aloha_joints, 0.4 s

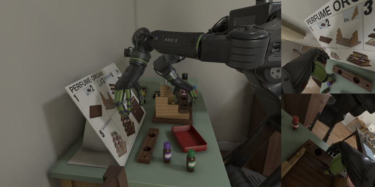R joints 63 13 -79 82 99 -97 -99, 351 -2 845, 0 -1 -100, -98 21 0, 52, tips 15 13 125, 22 81 126, 4 80 125, -12 80 122, -27 81 109. L joints 78 34 -75 76 49 -93 66, 601 260 947, -22 5 -97, -84 -53 16, 56, tips 15 -12 125, 21 -82 125, 4 -83 125, -12 -83 122, -27 -81 111. Torso joints 430. Base. Camera 594 846 1185, -4 -95 -31, -100 5 -4
[1.354, 0.591, -1.304, 1.324, 0.850, -1.631, 1.155, 0.58, 0.015, -0.012, 0.125, 0.021, -0.082, 0.125, 0.004, -0.083, 0.125, -0.012, -0.083, 0.122, -0.027, -0.081, 0.111, 1.094, 0.224, -1.380, 1.433, 1.736, -1.698, -1.722, 0.55, 0.015, 0.013, 0.125, 0.022, 0.081, 0.126, 0.004, 0.080, 0.125, -0.012, 0.080, 0.122, -0.027, 0.081, 0.109, 0.430, 0.000, 0.000, 0.000]

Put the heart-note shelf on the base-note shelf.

[1.354, 0.591, -1.304, 1.324, 0.850, -1.631, 1.155, 0.58, 0.015, -0.012, 0.125, 0.021, -0.083, 0.125, 0.004, -0.082, 0.125, -0.012, -0.083, 0.122, -0.028, -0.085, 0.110, 1.111, 0.228, -1.365, 1.454, 1.754, -1.715, -1.697, 0.55, 0.015, 0.013, 0.125, 0.021, 0.082, 0.126, 0.004, 0.081, 0.125, -0.012, 0.081, 0.122, -0.028, 0.082, 0.109, 0.430, 0.000, 0.000, 0.000]
